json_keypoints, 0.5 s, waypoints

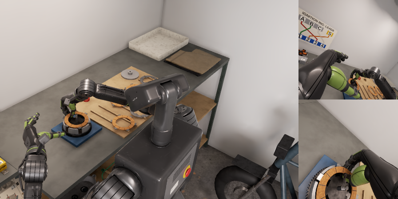R 602 -182 79, 2 -4 -100, 100 -4 2, 10, tips 16 35 124, 24 59 125, 7 59 125, -10 43 56, -22 42 51. L 408 108 304, 16 -96 -24, -97 -10 -24, 96, tips 15 12 123, 21 -106 124, 4 -106 125, -13 -107 122, -28 -104 102. Base. Camera -335 732 1107, 40 -71 -58, -84 -54 9
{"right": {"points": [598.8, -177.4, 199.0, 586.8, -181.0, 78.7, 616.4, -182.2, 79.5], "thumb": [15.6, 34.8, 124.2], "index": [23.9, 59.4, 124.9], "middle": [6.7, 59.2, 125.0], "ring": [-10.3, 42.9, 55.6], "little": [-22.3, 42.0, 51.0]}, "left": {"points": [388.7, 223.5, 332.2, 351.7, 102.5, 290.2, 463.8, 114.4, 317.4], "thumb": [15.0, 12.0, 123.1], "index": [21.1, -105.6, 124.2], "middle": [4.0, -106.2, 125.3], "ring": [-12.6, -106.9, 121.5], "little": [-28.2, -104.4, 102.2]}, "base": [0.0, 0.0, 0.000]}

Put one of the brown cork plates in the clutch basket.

{"right": {"points": [599.0, -177.3, 199.0, 579.5, -180.6, 78.6, 624.1, -182.5, 79.7], "thumb": [15.4, 26.8, 124.6], "index": [24.0, 66.9, 125.1], "middle": [6.6, 66.7, 125.2], "ring": [-10.3, 40.9, 61.6], "little": [-21.3, 40.0, 56.0]}, "left": {"points": [388.8, 223.6, 332.2, 351.8, 102.6, 290.1, 463.9, 114.4, 317.4]}, "base": [0.0, -0.2, 0.000]}
